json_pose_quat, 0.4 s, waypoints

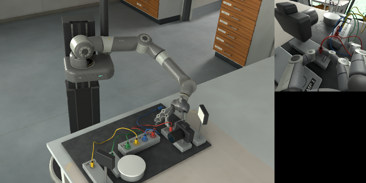R 513 444 67, 68 -56 -48, -62 -78 3, 6, tips 0 -15 175, 30 95 176, 0 14 177, -30 95 176. Base. Camera 1839 -154 1285, -79 23 -57, 25 97 4
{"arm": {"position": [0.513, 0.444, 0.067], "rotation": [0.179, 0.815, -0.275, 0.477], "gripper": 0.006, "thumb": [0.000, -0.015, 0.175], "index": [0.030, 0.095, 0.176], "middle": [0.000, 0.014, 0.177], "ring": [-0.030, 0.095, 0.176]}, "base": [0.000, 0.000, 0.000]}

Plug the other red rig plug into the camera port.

{"arm": {"position": [0.514, 0.442, 0.053], "rotation": [0.180, 0.817, -0.276, 0.474], "gripper": 0.000, "thumb": [0.000, 0.019, 0.154], "index": [0.030, 0.094, 0.176], "middle": [0.000, -0.038, 0.138], "ring": [-0.030, 0.094, 0.176]}}
